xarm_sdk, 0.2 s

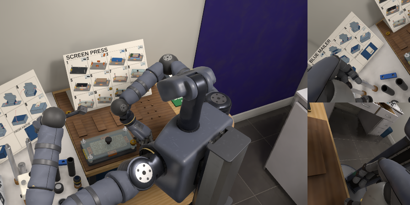R 303 -63 71, 0 -1 -100, -91 -40 0, 33, tips 23 23 124, 24 70 125, 7 70 125, -10 41 65, -21 40 58. L 401 310 321, -1 0 -100, -97 25 1, 14, tips 15 -27 124, 15 -67 125, 6 -43 74, -10 -40 66, -21 -39 60. Base. Camera -383 739 1311, 46 -57 -68, -73 -68 7
right.set_servo_cartesian([302.7, -63.1, 71.3, 179.9, -0.4, -66.1])
right.set_gripper_position(290)
right.move_thumb(22.6, 22.5, 124.3)
right.move_index(24.3, 70.3, 125.4)
right.move_middle(6.8, 70.3, 125.4)
right.move_ring(-9.7, 40.6, 65.0)
right.move_little(-21.1, 39.6, 58.5)
left.set_servo_cartesian([400.6, 309.7, 320.9, 179.7, -0.1, -104.7])
left.set_gripper_position(121)
left.move_thumb(15.0, -26.6, 124.1)
left.move_index(15.0, -67.3, 125.4)
left.move_middle(5.9, -43.3, 73.7)
left.move_ring(-10.1, -40.4, 66.0)
left.move_little(-21.3, -38.8, 59.8)
base.move(0.0, 0.0, 0.0)

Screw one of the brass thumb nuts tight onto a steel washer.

right.set_servo_cartesian([298.0, -51.0, 71.7, 179.9, -0.4, -61.6])
right.set_gripper_position(249)
right.move_thumb(15.5, 27.1, 123.8)
right.move_index(24.3, 70.4, 125.4)
right.move_middle(6.8, 70.2, 125.4)
right.move_ring(-9.8, 40.6, 64.9)
right.move_little(-20.8, 39.6, 58.6)
left.set_servo_cartesian([400.3, 310.3, 320.9, 179.7, -0.2, -104.7])
left.move_thumb(15.2, -26.5, 124.2)
left.move_index(14.8, -67.0, 125.4)
left.move_middle(5.8, -43.2, 73.2)
left.move_little(-20.5, -38.9, 59.3)
base.move(-0.1, 0.0, 0.0)
